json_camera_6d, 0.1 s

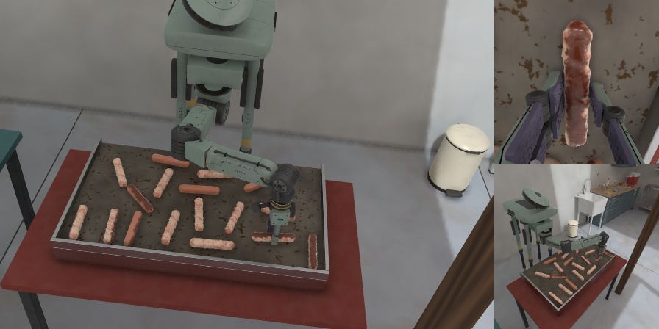R 86 222 1612, -9 73 67, 3 68 -73, 28. Base. Camera 1284, 9 -73 -68
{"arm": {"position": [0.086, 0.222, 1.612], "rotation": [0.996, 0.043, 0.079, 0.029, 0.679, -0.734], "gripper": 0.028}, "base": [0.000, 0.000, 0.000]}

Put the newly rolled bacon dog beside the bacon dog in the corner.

{"arm": {"position": [0.090, 0.203, 1.596], "rotation": [0.996, 0.089, 0.031, -0.037, 0.675, -0.737], "gripper": 0.026}, "base": [0.000, 0.000, 0.000]}
